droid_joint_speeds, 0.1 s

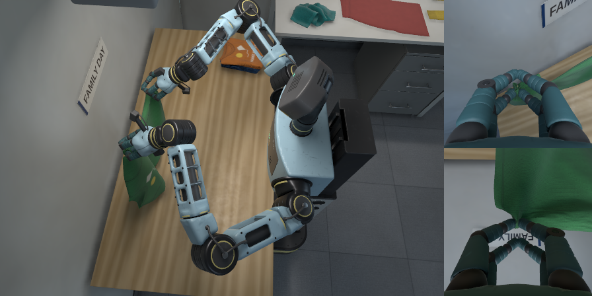R joints 124 51 -103 117 66 -72 -18, 565 -167 1180, 79 0 -61, 0 100 0, 0, tips 18 -10 128, 19 7 128, -19 5 127, -19 -5 128. L joints 113 37 -78 104 -111 85 -57, 564 95 1255, 77 -10 -63, -39 -85 -35, 0, tips 19 4 131, 19 -5 133, -19 -9 132, -19 7 131. Torso joints 697. Base. Camera 263 468 2039, 3 -44 -90, -100 -6 0

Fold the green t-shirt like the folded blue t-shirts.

[0.02, 0.12, 0.04, 0.24, 0.28, -0.19, 0.03, 1.00, 0.000, 0.000, 0.000, 0.000, 0.000, 0.000, 0.000, 0.000, 0.000, 0.000, 0.000, 0.000, -0.01, 0.04, 0.04, 0.21, 0.24, 0.21, 0.13, 1.00, 0.000, 0.000, 0.000, 0.000, 0.000, 0.000, 0.000, 0.000, 0.000, 0.000, 0.000, 0.000, 0.000, 0.000, 0.000, 0.00]
